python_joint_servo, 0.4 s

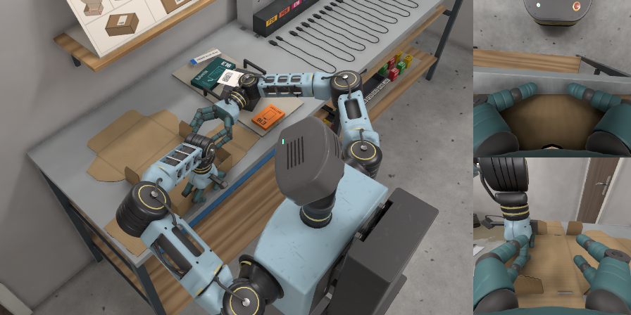R joints 89 57 -102 83 -4 62 168, 521 -131 116, 0 98 -18, 100 1 5, 69, tips 19 -43 129, 19 43 129, -19 43 129, -19 -50 129. L joints 115 5 -120 91 -64 65 164, 433 -27 -3, 1 0 -100, -2 100 0, 36, tips 18 26 111, 19 -26 110, -19 -26 110, -19 26 110. Torso joints 544. Base. Camera -169 466 1122, 43 -46 -78, -76 -65 -3
right.servo_j([1.555, 0.997, -1.782, 1.454, -0.076, 1.090, 2.929])
right.gripper.move(0.069)
right.move_thumb(0.019, -0.043, 0.129)
right.move_index(0.019, 0.043, 0.129)
right.move_middle(-0.019, 0.043, 0.129)
right.move_ring(-0.019, -0.050, 0.129)
left.servo_j([1.999, 0.090, -2.087, 1.584, -1.109, 1.131, 2.866])
left.gripper.move(0.036)
left.move_thumb(0.018, 0.026, 0.111)
left.move_index(0.019, -0.026, 0.110)
left.move_middle(-0.019, -0.026, 0.110)
left.move_ring(-0.019, 0.026, 0.110)
torso.move(0.544)
base.move(0.000, 0.000, 0.000)

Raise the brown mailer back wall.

right.servo_j([1.723, 0.650, -2.127, 1.004, 0.176, 1.118, 3.030])
right.move_ring(-0.019, -0.043, 0.129)
left.servo_j([1.993, 0.082, -2.101, 1.575, -1.097, 1.119, 2.853])
left.gripper.move(0.037)
left.move_index(0.019, -0.027, 0.111)
left.move_middle(-0.019, -0.027, 0.111)
left.move_ring(-0.019, 0.027, 0.111)
torso.move(0.543)
